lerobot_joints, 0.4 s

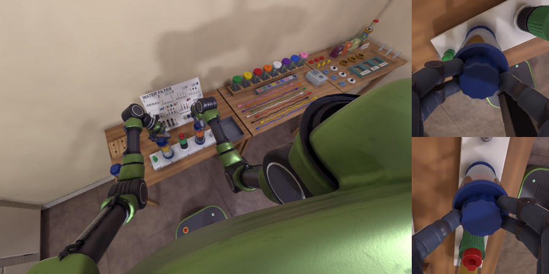R joints 4 10 97 12 -69 162, 592 -237 240, -1 0 -100, -97 -24 0, 36, tips 0 -27 145, 12 26 146, -12 26 147. L joints -17 30 68 40 -104 85, 590 -2 241, 1 0 -100, -50 -87 -1, 36, tips 0 27 145, 12 -25 146, -12 -26 146. Torso joints 840. Base. Camera 95 -32 1009, 45 -23 -87, -45 -89 0
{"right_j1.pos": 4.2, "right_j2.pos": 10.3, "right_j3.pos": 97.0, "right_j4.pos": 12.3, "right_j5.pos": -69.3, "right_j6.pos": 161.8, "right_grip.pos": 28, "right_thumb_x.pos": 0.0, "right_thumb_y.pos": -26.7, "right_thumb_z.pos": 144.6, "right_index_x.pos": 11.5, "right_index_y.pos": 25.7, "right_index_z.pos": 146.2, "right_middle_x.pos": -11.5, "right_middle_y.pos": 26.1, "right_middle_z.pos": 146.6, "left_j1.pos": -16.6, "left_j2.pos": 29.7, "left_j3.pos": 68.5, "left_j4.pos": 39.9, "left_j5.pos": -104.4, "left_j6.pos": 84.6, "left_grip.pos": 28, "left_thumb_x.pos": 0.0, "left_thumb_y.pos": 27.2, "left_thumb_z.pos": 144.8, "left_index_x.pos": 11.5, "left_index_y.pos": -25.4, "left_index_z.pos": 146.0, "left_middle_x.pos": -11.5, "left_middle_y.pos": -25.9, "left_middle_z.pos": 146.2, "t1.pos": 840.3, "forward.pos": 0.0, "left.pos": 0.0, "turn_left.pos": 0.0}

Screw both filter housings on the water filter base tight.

{"right_j1.pos": 3.1, "right_j2.pos": 9.7, "right_j3.pos": 97.6, "right_j4.pos": 7.3, "right_j5.pos": -67.5, "right_j6.pos": 169.0, "right_grip.pos": 17, "right_thumb_x.pos": 0.0, "right_thumb_y.pos": -18.6, "right_thumb_z.pos": 143.2, "right_index_x.pos": 11.5, "right_index_y.pos": 20.1, "right_index_z.pos": 144.7, "right_middle_x.pos": -11.5, "right_middle_y.pos": 19.4, "right_middle_z.pos": 145.0, "left_j1.pos": -16.7, "left_j2.pos": 31.2, "left_j3.pos": 66.0, "left_j4.pos": 39.5, "left_j5.pos": -108.0, "left_j6.pos": 78.9, "left_grip.pos": 16, "left_thumb_x.pos": 0.0, "left_thumb_y.pos": 17.7, "left_thumb_z.pos": 142.3, "left_index_x.pos": 11.5, "left_index_y.pos": -18.3, "left_index_z.pos": 144.0, "left_middle_x.pos": -11.5, "left_middle_y.pos": -19.0, "left_middle_z.pos": 144.7, "t1.pos": 840.3, "forward.pos": -0.1, "left.pos": 0.0, "turn_left.pos": 0.0}
